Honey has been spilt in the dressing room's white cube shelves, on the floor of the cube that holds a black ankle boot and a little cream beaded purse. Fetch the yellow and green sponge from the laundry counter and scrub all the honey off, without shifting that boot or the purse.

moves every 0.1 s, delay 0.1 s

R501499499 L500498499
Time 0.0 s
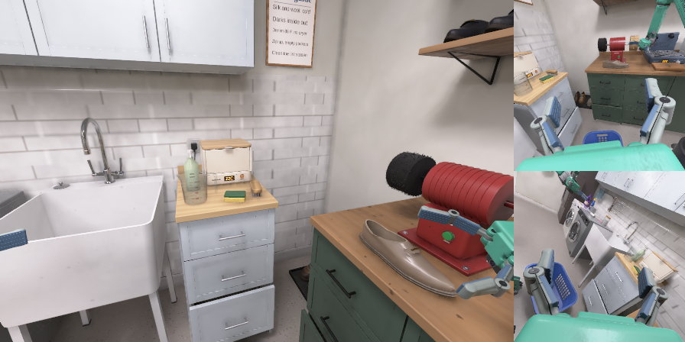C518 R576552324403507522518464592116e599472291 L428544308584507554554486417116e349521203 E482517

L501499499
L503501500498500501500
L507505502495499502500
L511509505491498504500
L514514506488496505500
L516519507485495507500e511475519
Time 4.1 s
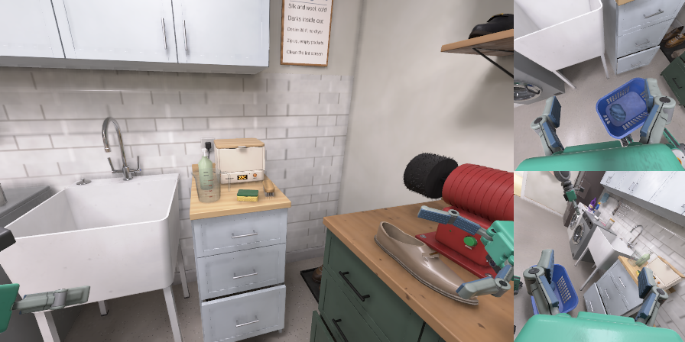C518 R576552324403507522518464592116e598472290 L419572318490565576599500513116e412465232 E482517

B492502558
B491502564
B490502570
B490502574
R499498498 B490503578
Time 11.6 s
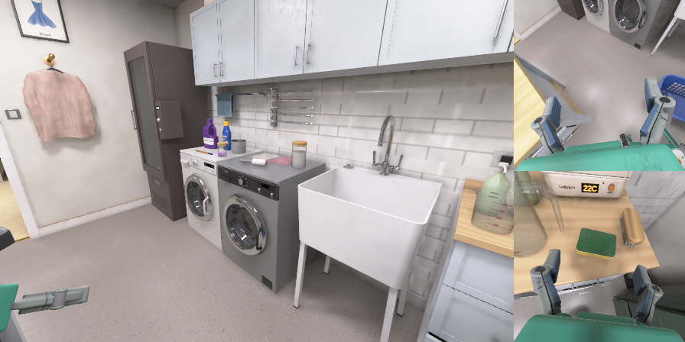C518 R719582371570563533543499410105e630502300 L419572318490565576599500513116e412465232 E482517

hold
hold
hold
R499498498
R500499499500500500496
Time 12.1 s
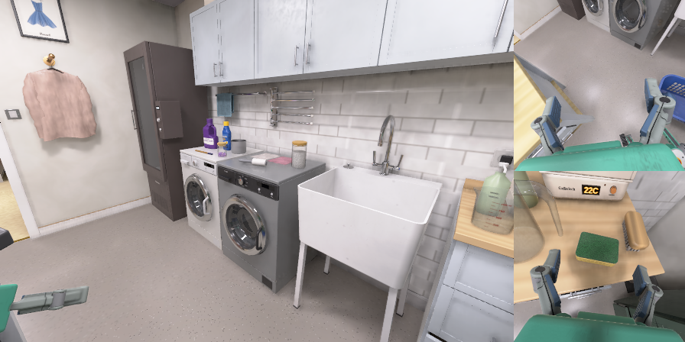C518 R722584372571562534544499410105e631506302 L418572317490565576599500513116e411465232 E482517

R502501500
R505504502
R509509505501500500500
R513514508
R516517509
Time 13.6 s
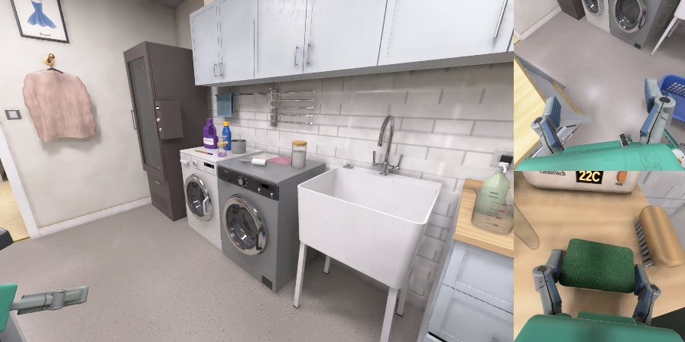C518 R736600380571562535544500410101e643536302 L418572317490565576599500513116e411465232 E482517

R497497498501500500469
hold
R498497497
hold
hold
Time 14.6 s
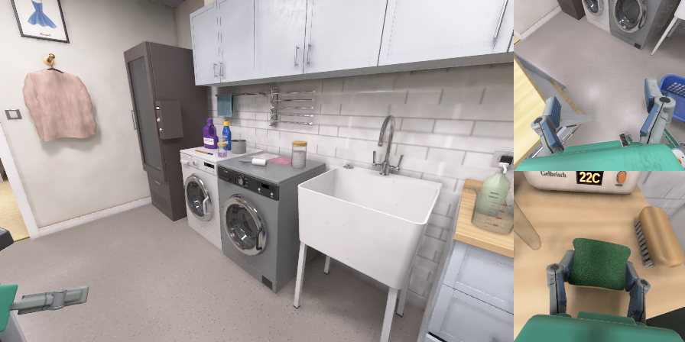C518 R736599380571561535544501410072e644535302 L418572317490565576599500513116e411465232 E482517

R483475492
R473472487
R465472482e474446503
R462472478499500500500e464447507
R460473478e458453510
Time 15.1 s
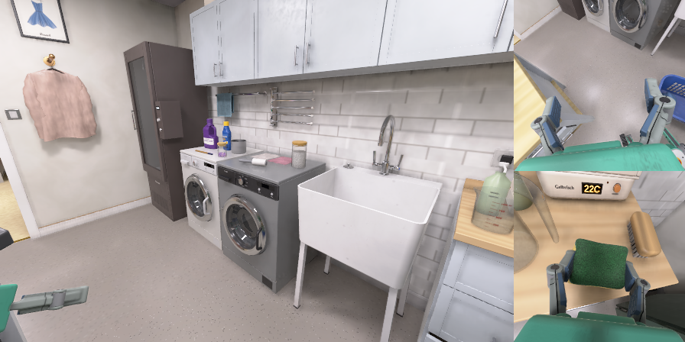C518 R725588376571561536544501410071e637513300 L418572317490565576599500513116e411465232 E482517

R460474479e455460510
R460475479e462464500
R459476478e474464486
R459477478e481465478
R461477479e480469479
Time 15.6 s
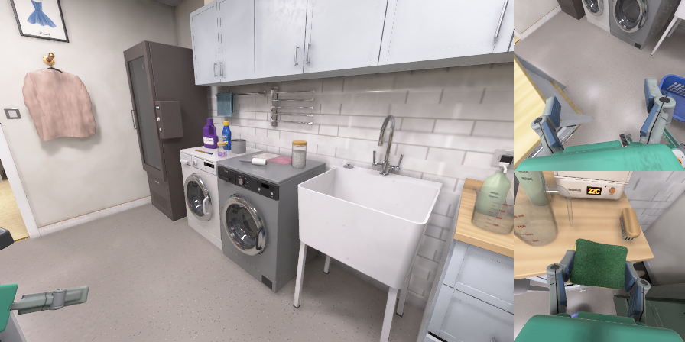C518 R705574365571561535544500410071e616489300 L418572317490565575599500513116e412465232 E482517

R464479481e478474483
R471483486e479482490
R481489491e480490500
R490495496e486497506
Re494501506
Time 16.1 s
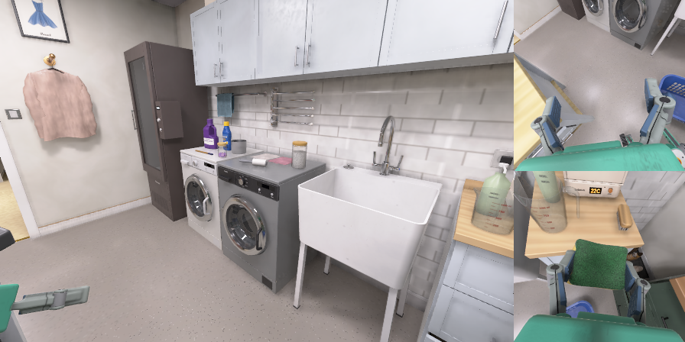C518 R690565357571561535544500410071e606476291 L419572318490565576599500513116e412465232 E482517

hold
hold
hold
hold
R495499500500499500500
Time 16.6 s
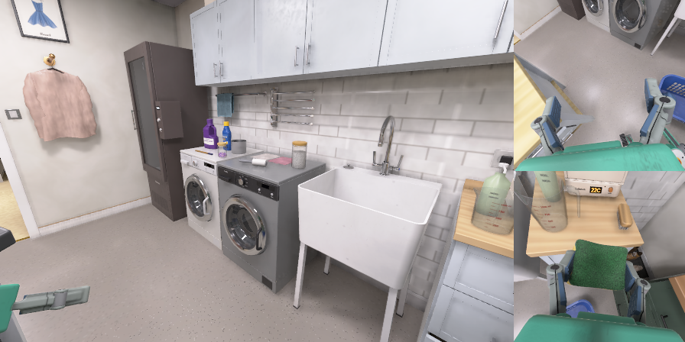C518 R689565357571562535544500410071e605476292 L419572318490565576599500513116e412465232 E482517

R487500505500497500500
R476501513500494500500
R462501521500491500500e494498501
R447502527500488500500e490497501
R432502531500484500500e488496500
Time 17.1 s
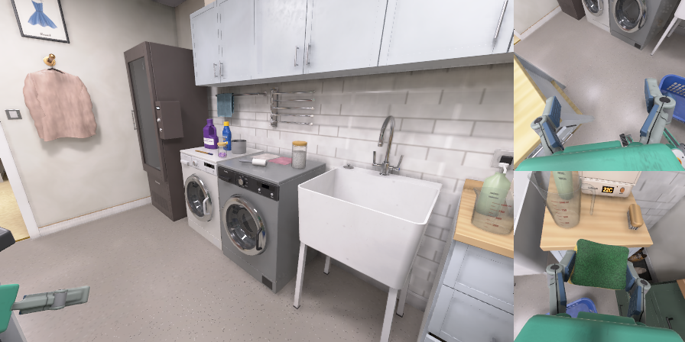C518 R679566363567562541552500414071e603475291 L419572318490565576599500513116e412465232 E482517

R416502534500480501500e485495500
R401500533500477501500e481493500
R387498528500473501500e476492499
R374496520500470501500e472491496
R367494509499468501500e470491493
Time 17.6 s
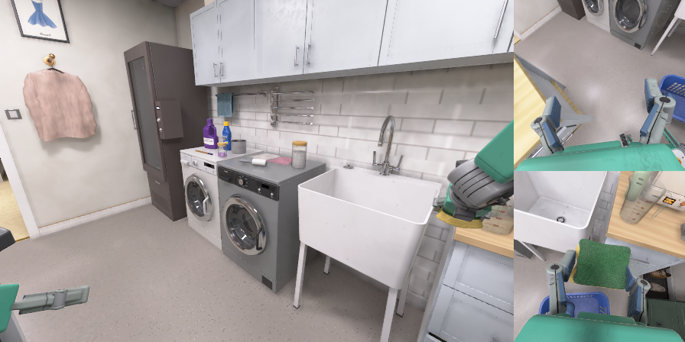C518 R632567380547562562580500440071e593471290 L419572318490565576599500513116e412465232 E482517

R364494496499466501500e470490490
R367494482499465501500e473491488
R377495470500467501500e478492487
R389496461500468501500e483493487
R403498456499470501500e488495489
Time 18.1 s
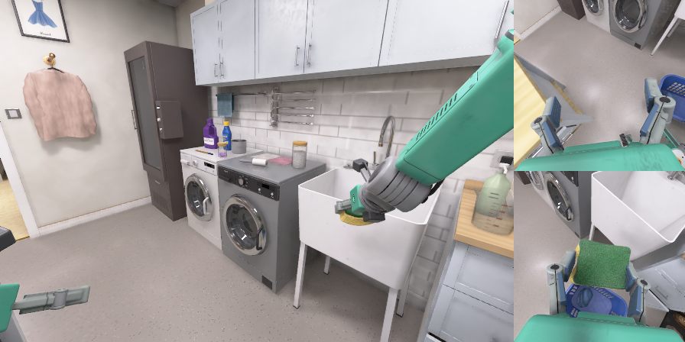C518 R564566377505563577600499494071e577465284 L419572318490565576599500513116e413465232 E482517

R419499454499473501500e492496491
R435500456499477501500e495498494
R450500461499481501500e498499496
R464501469499486501500
R478500479500491500500
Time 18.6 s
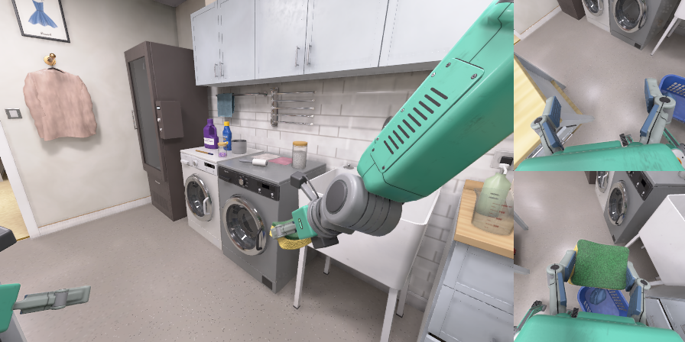C518 R523566355471564571592500538071e570462278 L419572318490565576599500513116e414465232 E482517

R490499489500495500500
R497499496
hold
hold
hold
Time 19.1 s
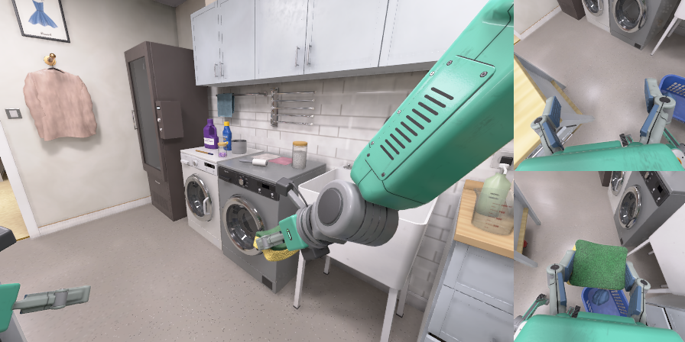C518 R516566350465564568589500546071e570462278 L419572318490565576599500513116e413465232 E482517

hold
hold
R503499499
hold
hold
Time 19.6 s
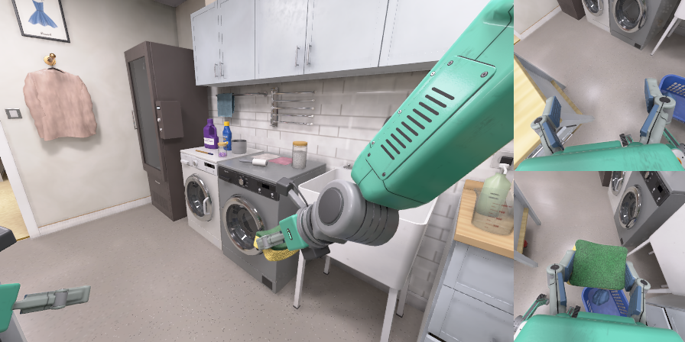C518 R517567350465564568589500546071e571462278 L419572318490565576599500513116e413465232 E482517

hold
E505500
E525501
E557503
E590505
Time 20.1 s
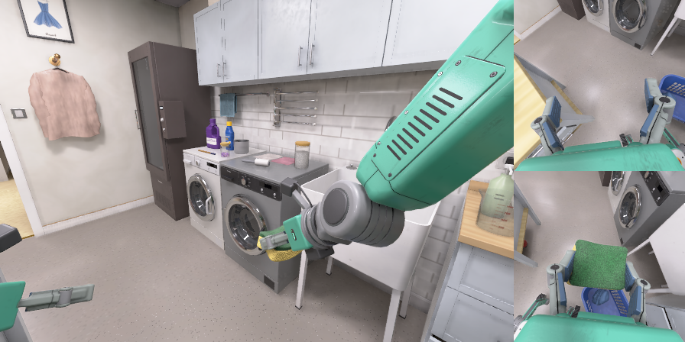C518 R520567349467564569590500544071e572462276 L422572320492565576599500511116e414465235 E483517

E616507
E626507
E619507
E596505
E561504
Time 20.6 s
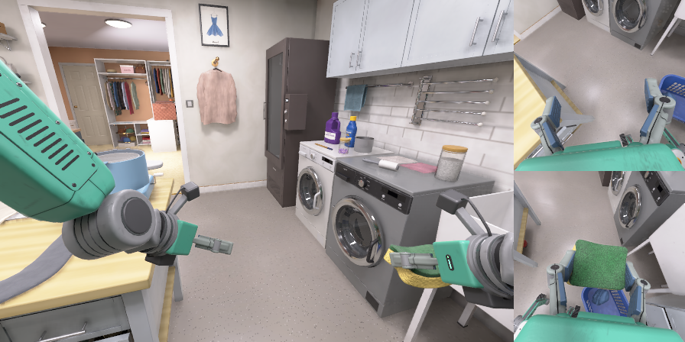C520 R582566322508564576599500489071e587462232 L483571350534565568590500456116e431464282 E516519

hold
hold
hold
hold
hold
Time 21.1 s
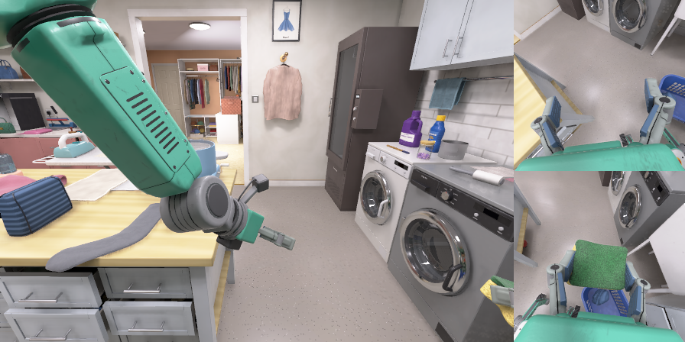C521 R600566304524564573595500469071e586461215 L509571352547565560579500438116e444464296 E528520

hold
hold
B504505497
B511516491
B520528485
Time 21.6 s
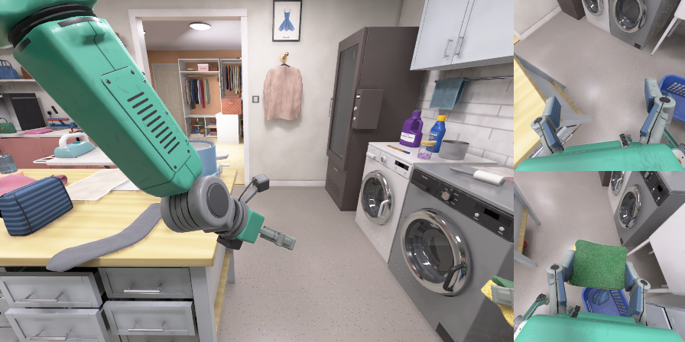C520 R600566304524564573595500468071e586461215 L509571352547565560578500438116e444464297 E528520

B528538479
B534545475
B537549473
B537548473
B534544474
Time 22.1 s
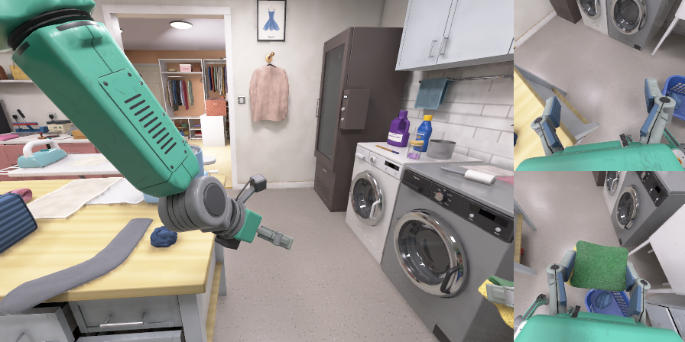C520 R599566304524564572595500469071e583461216 L508571352547565560579500438116e441464298 E528520

B529537478
B522528483
B514518489
B506507495
B504501500
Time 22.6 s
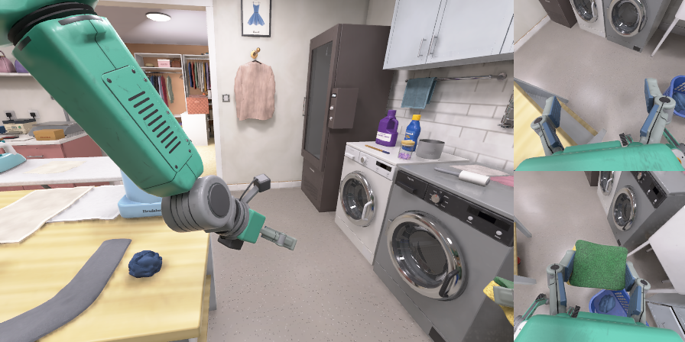C521 R601565303525565572595499468071e589461212 L510571351548565559578499438116e447463294 E528520

B508499502
B514500502
B520501502
B526502502
B532501503
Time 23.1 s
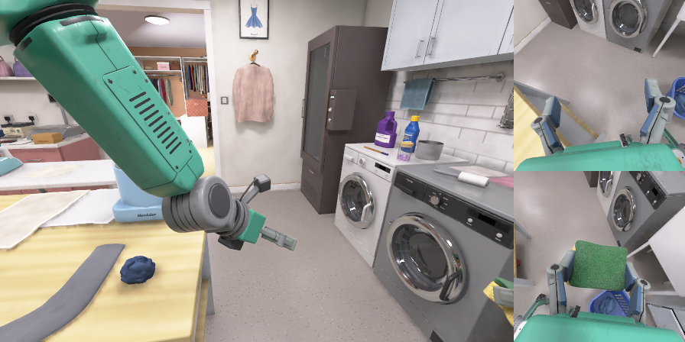C520 R600566304524564573595500468071e586461215 L509571352547565560578500438116e444464297 E528520

B536501504
B541500505
B546500505
B551499505
B555500505
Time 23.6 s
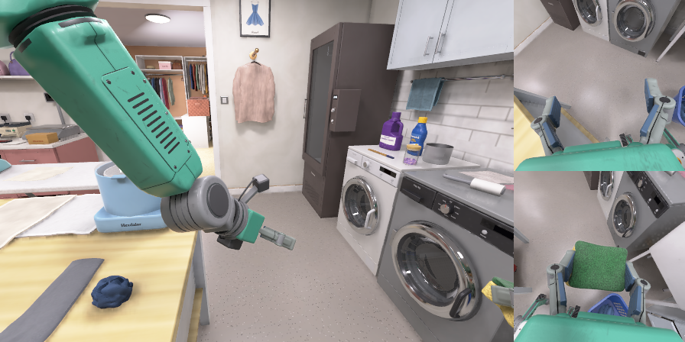C520 R600565304524564573595500468071e586461215 L509571352547565560578500438116e444464297 E528520

B559500506
B563501507
B565501507
B567501507
B570500507
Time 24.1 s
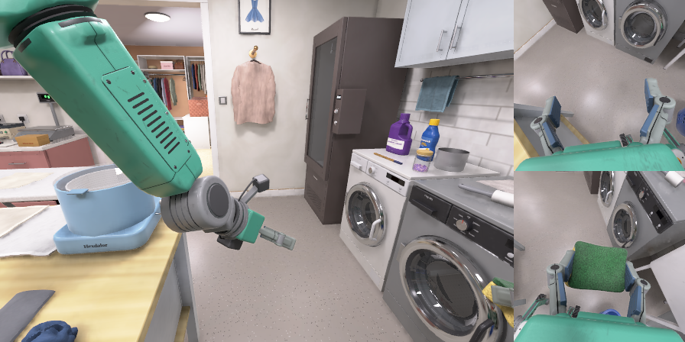C521 R600566304524564573595500468071e586461215 L509571352547565560578500438116e444464297 E528520

B572500508
B574501508
B575501508
B576501508
B575501508
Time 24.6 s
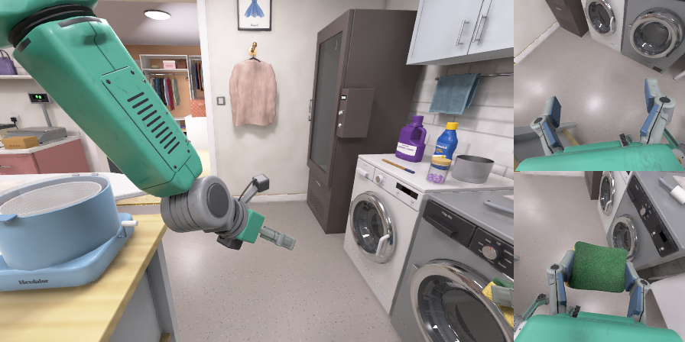C521 R600566303524564573595500468071e586461215 L509571352547565560578500438116e444464297 E528520

B575501508
B574500507
B573500507
B570501507
B568501508
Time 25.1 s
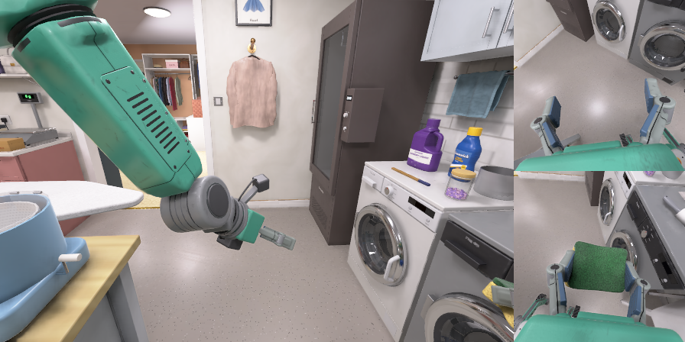C521 R600566303524564572595500468071e586461214 L509571351547565560578500438116e444464296 E528520

B566501507
B564500507
B560500506
B556500506
B552501505
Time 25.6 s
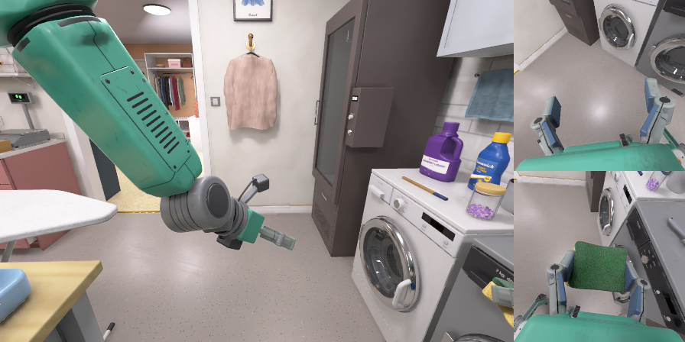C521 R600566303524565572595500468071e586461214 L509571351547565560578500438116e444464296 E528520

B548501505
B543500505
B538500504
B532500503
B527500503
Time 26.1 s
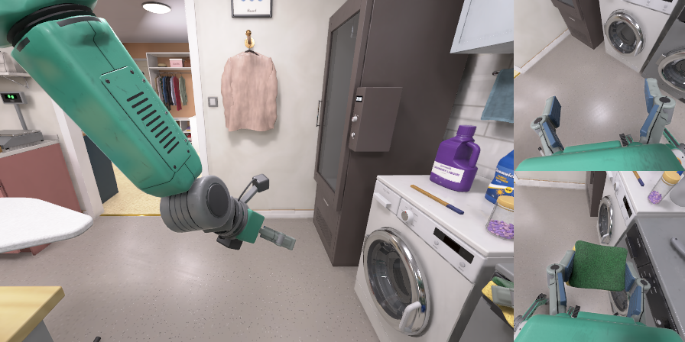C521 R600566303524565572595500468071e586461214 L509571351547565560578500438116e444464296 E528520

B522500503
B516500502
B511500501
hold
B503501502
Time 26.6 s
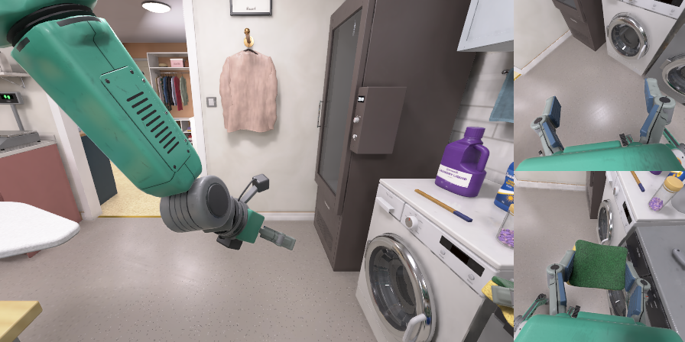C521 R600566303524565572595500468071e586461214 L509571351547565560578500438116e444464296 E528520

B507501505
B513502509
B519503514
B526504518
B533505522
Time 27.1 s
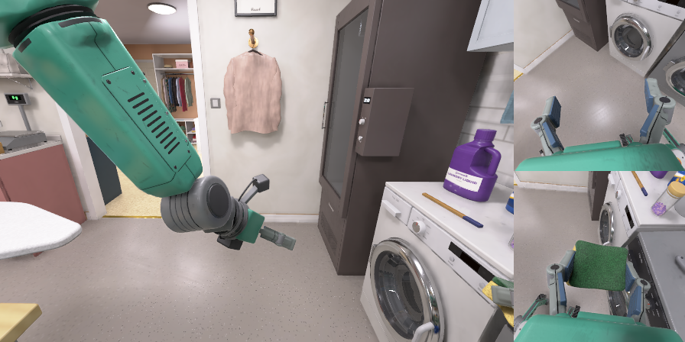C520 R600566304524564573595500468071e586461215 L509571352547565560578500438116e444464297 E528520

B538507526
B542508530
B547508534
B551509537
B556510539
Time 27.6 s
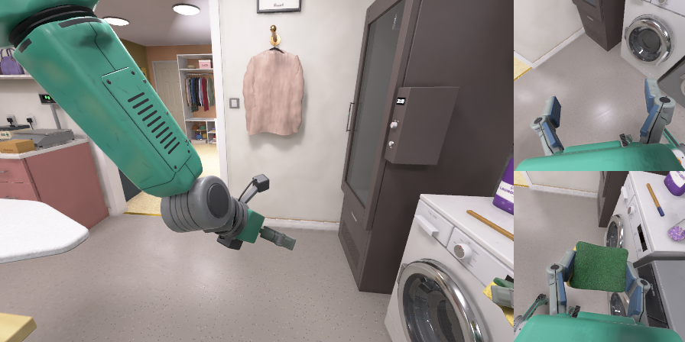C520 R600566304524564573595500468071e586461215 L509571352547565560578500438116e444464297 E528520

B560511542
B564511545
B566512547
B569513549
B570514550
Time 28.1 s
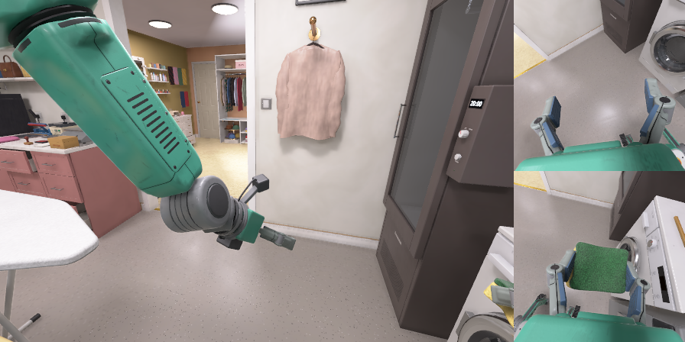C520 R600566304524564573595500468071e585461215 L509571352547565560578500438116e443464297 E528520

B572514551
B572514551
B573514552
B573514552
B572513551
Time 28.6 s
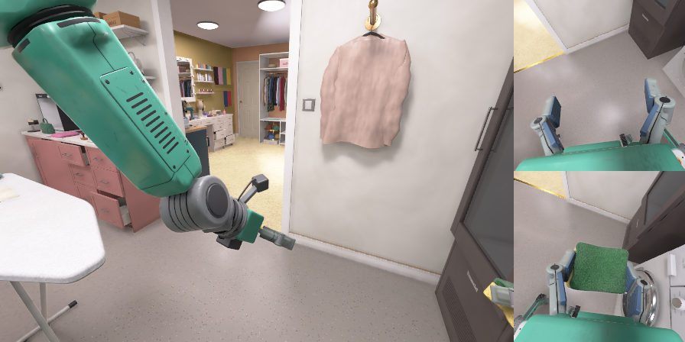C520 R600566304524564572595500468071e585461215 L509571352547565560578500438116e443464297 E528520

B571513551
B569513550
B567513548
B564512545
B562511543
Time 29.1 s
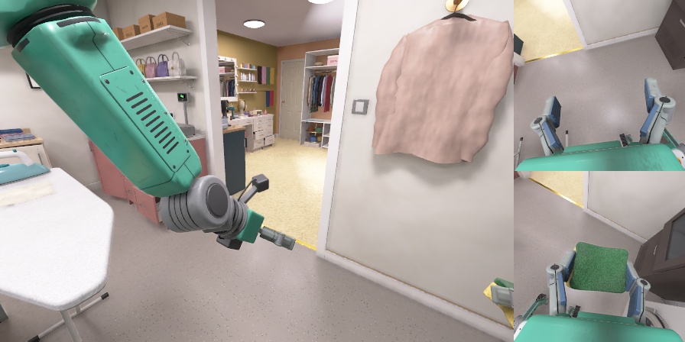C521 R600566303524565572595500468071e585461215 L509571352547565560578500438116e443464296 E528520

B558511541
B553510538
B549509535
B545507532
B539506528
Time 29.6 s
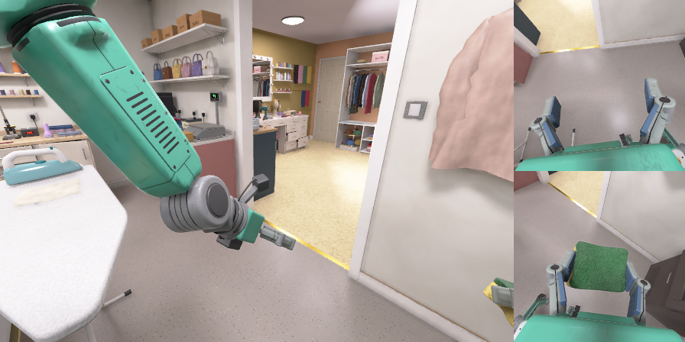C521 R600566303524565572595500468071e586461214 L509571351547565560578500438116e443464296 E528520

B534505524
B528505520
B522504516
B516503512
B510501507
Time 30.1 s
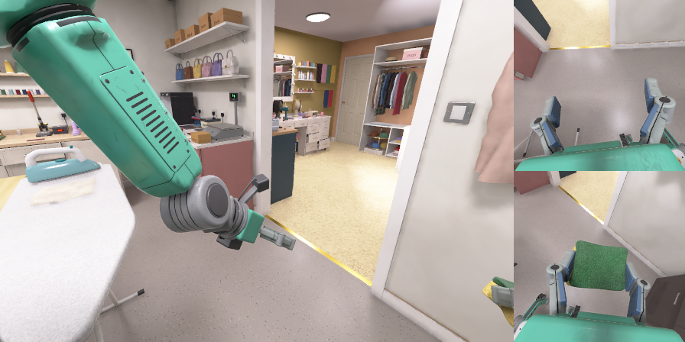C521 R600566303524565572595500468071e586461214 L509571351547565560578500438116e444464296 E528520

hold
B504500501
B508500501
B514501502
B520501502
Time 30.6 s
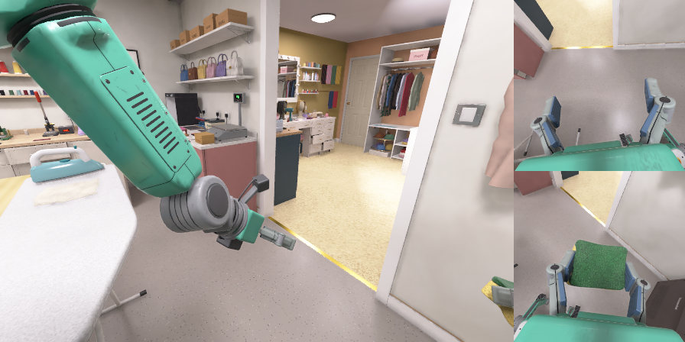C520 R600565303524564573595500468071e586461215 L509570352547564560578500438116e444464297 E528520

B526502503
B532502504
B537502505
B542501506
B547502506
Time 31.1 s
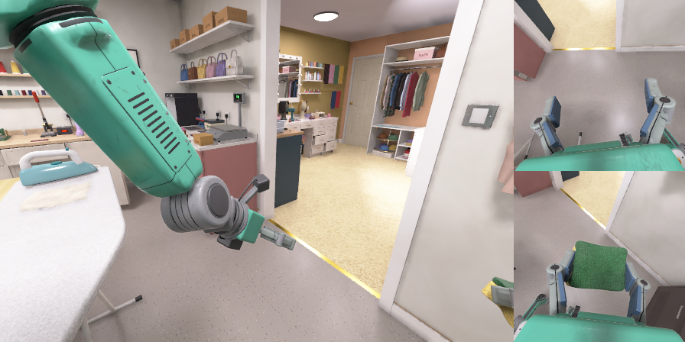C520 R600565304524564573595500468071e586461215 L509571352547565560578500438116e444464297 E528520

B552502507
B556502507
B560503508
B563503508
B565503508
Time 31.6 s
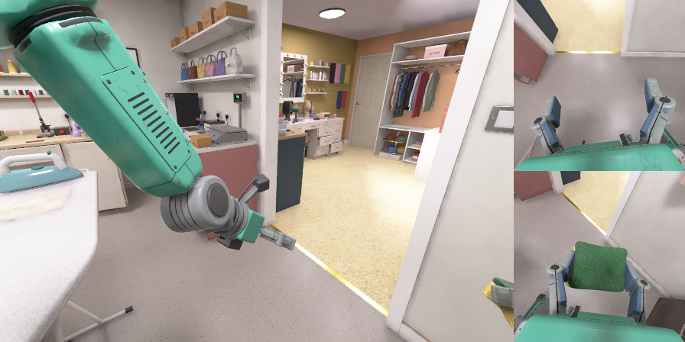C520 R600566304524564573595500468071e586461215 L509571352547565560578500438116e444464297 E528520

B568503509
B571504509
B573504510
B574504510
B575503510
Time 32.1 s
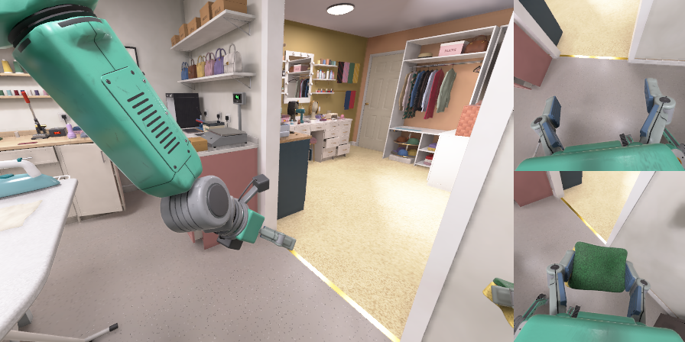C521 R600566303524564572595500468071e586461215 L509571352547565560578500438116e444464296 E528520

B575503509
B574504510
B574504510
B573504510
B572503509
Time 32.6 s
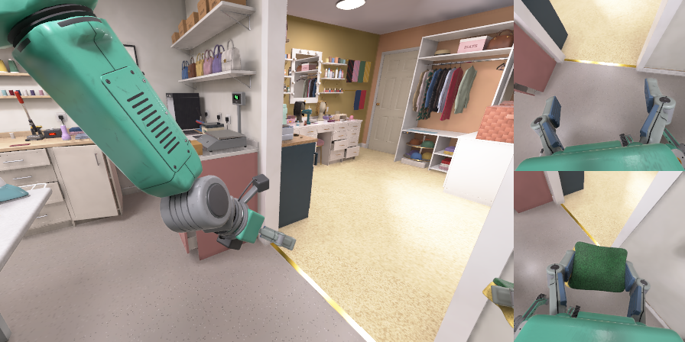C521 R600566303524564572595500468071e586461215 L509571352547565560578500438116e444464296 E528520

B569503509
B567503509
B563503508
B561503507
B556503507
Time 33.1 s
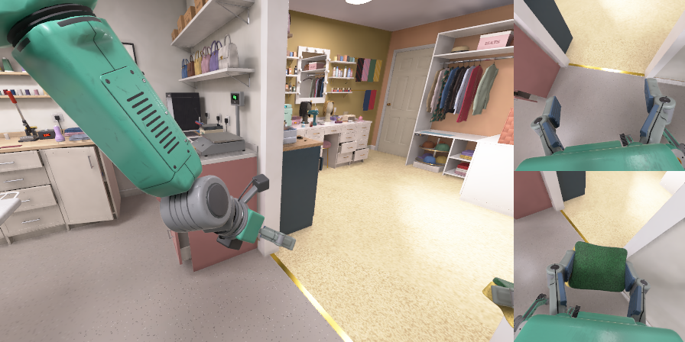C521 R600566303524564572595500468071e586461215 L509571351547565560578500438116e444464296 E528520

B553503507
B548502507
B543502506
B538501505
B533501504
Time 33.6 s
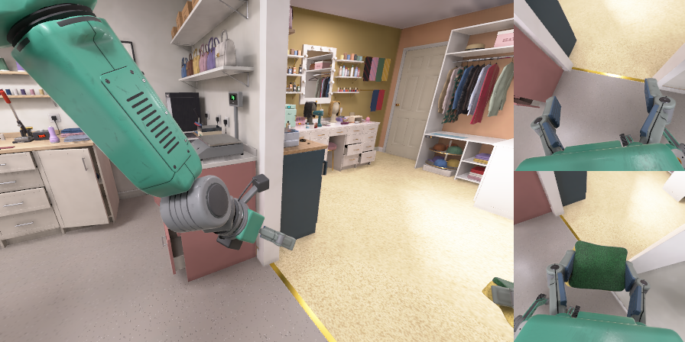C521 R600566303524565572595500468071e586461214 L509571351547565560578500438116e444464296 E528520

B527501503
B521501503
B515501502
B510501501
hold
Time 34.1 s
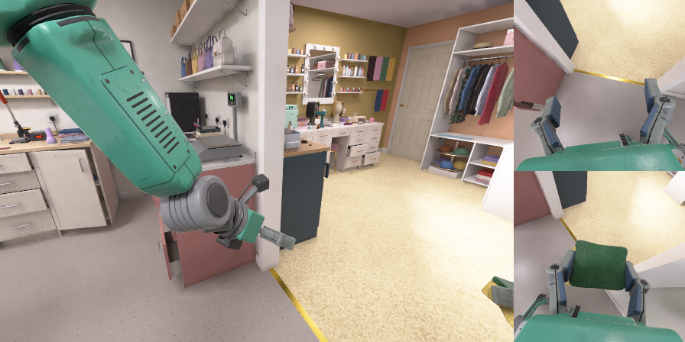C521 R600566303524565572595500468071e586461214 L509571351547565560578500438116e444464296 E528520

hold
hold
hold
hold
hold
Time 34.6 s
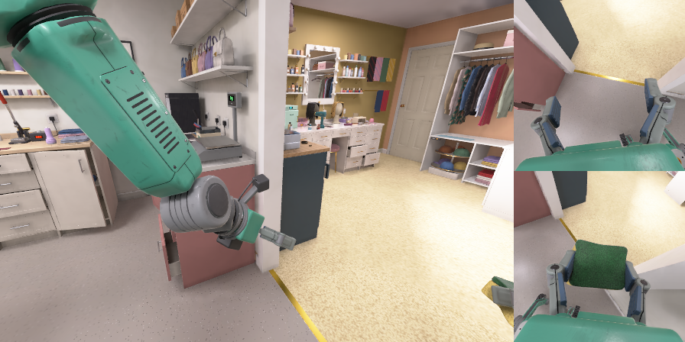C521 R600565303524564573595500468071e586461215 L509571352547565560578500438116e444464296 E528520

hold
E498499
E482500
E453500
E419500
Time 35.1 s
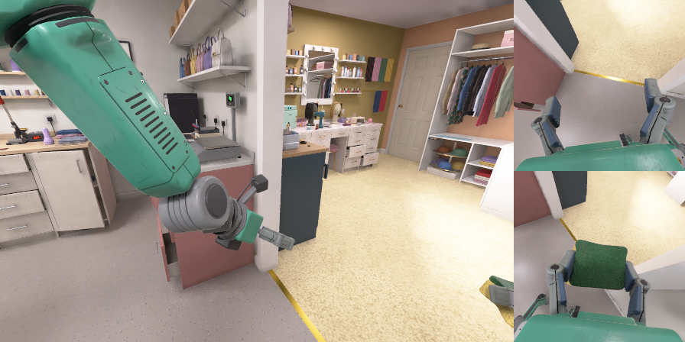C520 R599566305523564573595500470071e586461216 L507571352546565561579500439116e443464295 E527520

E392500
E379500
E385500
E409500
E445500
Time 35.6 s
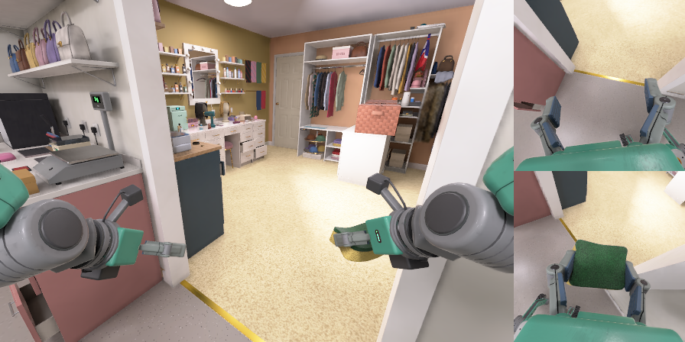C521 R548566342484564575598500522071e581461259 L445571337510565576599500487116e418464256 E497520

hold
hold
hold
hold
hold
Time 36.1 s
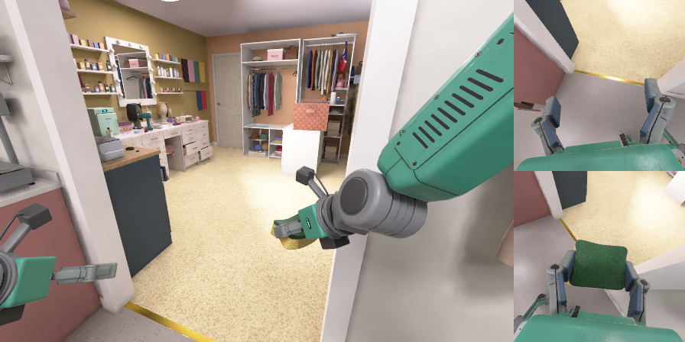C521 R526566349470564570592500540071e574461273 L426571324495565576600500506116e414464239 E486520

hold
hold
B504501500
B511503500
B519506500
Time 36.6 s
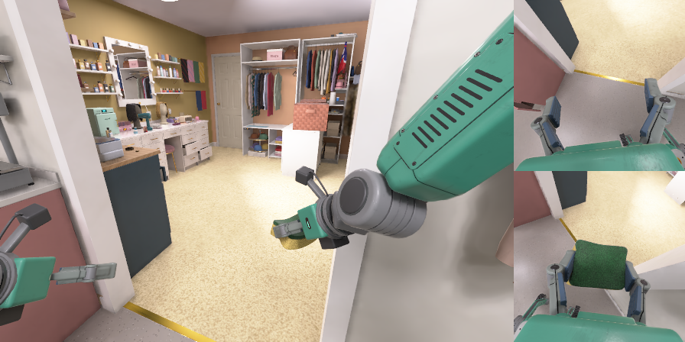C520 R525565349470564570592500540071e574461273 L426571324495565576600500506116e414464239 E486520

B527508499
B534510499
B540511499
B545513499
B551515499
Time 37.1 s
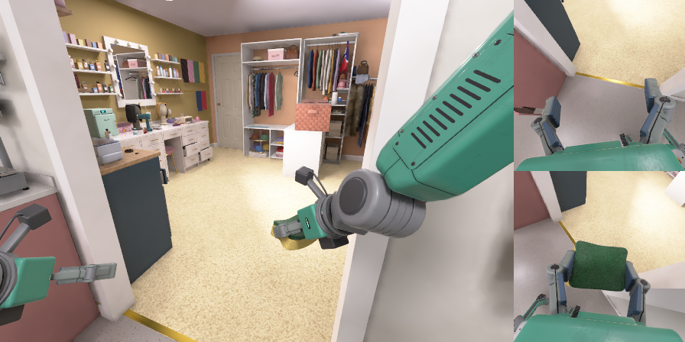C520 R525566349470564570592500540071e574461273 L425571324495565576600500506116e413464239 E486520

B556516499
B561517499
B565519499
B567520499
B568520499
